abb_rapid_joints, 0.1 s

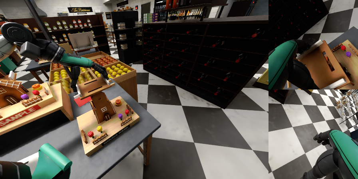R joints 84 135 -44 132 97 -80 43, 278 -487 293, 1 0 -100, 78 -62 1, 96, tips 15 -12 123, 21 106 124, 4 106 125, -13 107 122, -28 104 102. L joints 109 109 -72 129 111 -75 -7, 363 348 245, 2 -2 -100, -86 51 -3, 96, tips 15 20 118, 21 -113 120, 4 -112 122, -13 -112 119, -28 -104 103. Torso joints 209. Base. Head 25 30. Camera 156 38 450, 70 37 -62, 42 -91 -7
T_ROB_R: MoveAbsJ [84.4,135.4,-44.2,131.9,97.1,-79.7,42.9], vmax, fine, tool0;
T_ROB_R: g_MoveTo 96.0;
T_ROB_R: Set_thumb [14.9,-12.0,123.1];
T_ROB_R: Set_index [21.1,105.6,124.2];
T_ROB_R: Set_middle [4.0,106.3,125.3];
T_ROB_R: Set_ring [-12.5,106.7,121.6];
T_ROB_R: Set_little [-28.1,104.4,102.2];
T_ROB_L: MoveAbsJ [109.4,108.6,-72.3,128.6,110.9,-74.8,-7.5], vmax, fine, tool0;
T_ROB_L: g_MoveTo 96.0;
T_ROB_L: Set_thumb [15.2,19.8,118.5];
T_ROB_L: Set_index [21.0,-112.8,119.6];
T_ROB_L: Set_middle [4.3,-111.6,122.2];
T_ROB_L: Set_ring [-12.6,-111.6,118.8];
T_ROB_L: Set_little [-28.1,-103.7,102.6];
Set_torso [209.5];
Set_base [0.0,0.0,0.0];
Set_head [24.9,29.6];

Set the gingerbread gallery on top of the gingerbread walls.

T_ROB_L: MoveAbsJ [109.0,109.2,-73.0,129.1,110.6,-73.8,-7.8], vmax, fine, tool0;
T_ROB_L: Set_thumb [14.0,15.4,119.7];
T_ROB_L: Set_index [20.9,-107.8,122.4];
T_ROB_L: Set_middle [4.4,-106.8,123.2];
T_ROB_L: Set_ring [-12.3,-108.4,119.8];
T_ROB_L: Set_little [-28.3,-105.4,102.2];
Set_base [0.1,-0.1,0.0];
